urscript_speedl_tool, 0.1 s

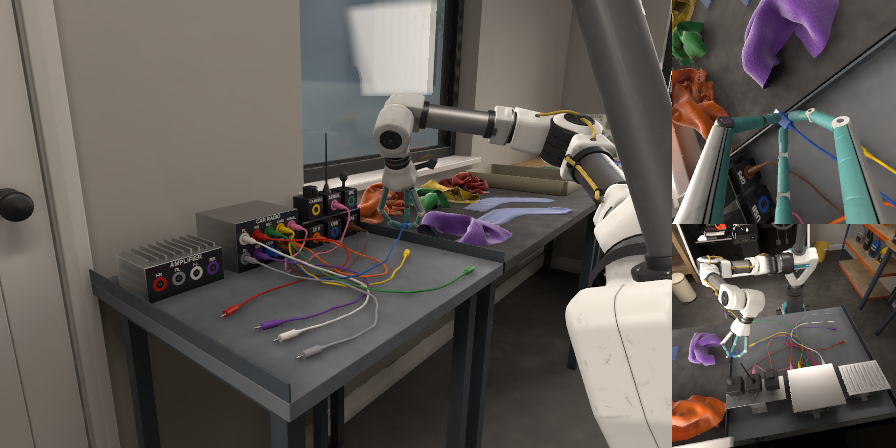R 177 303 1130, 19 84 51, -29 55 -79, 15, tips 0 -12 199, 14 7 199, -14 7 199. Base. Camera 357, 0 26 97, 100 0 0

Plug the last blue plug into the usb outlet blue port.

speedl(in_tool([-0.001, 0.005, 0.013, 0.00, 0.00, 0.00]), a=5)
rq_move(238)
set_thumb([0.000, 0.000, 0.000])
set_index([0.000, 0.000, 0.000])
set_middle([0.000, 0.000, 0.000])
set_base([0.000, 0.000, 0.00])
